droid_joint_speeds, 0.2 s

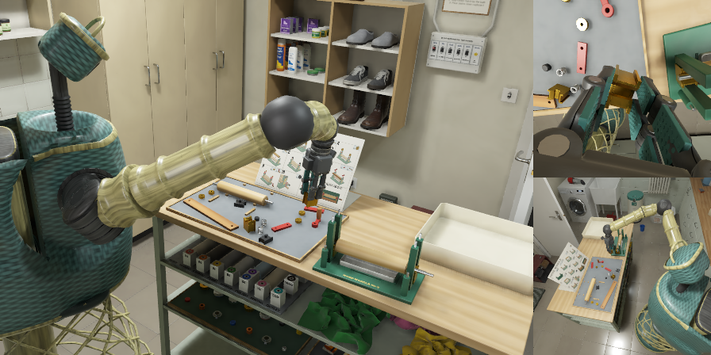R joints 129 34 47 98 -53 -67 45, 762 -156 206, -4 11 -99, -2 -99 -11, 29. Torso joints 627. Base. Camera -106 -1324 908, 46 78 -41, 87 -49 4

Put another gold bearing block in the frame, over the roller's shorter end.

[-0.03, 0.24, 0.10, -0.20, 0.10, -0.37, -0.98, 0.83, 0.000, 0.000, 0.000, 0.00]
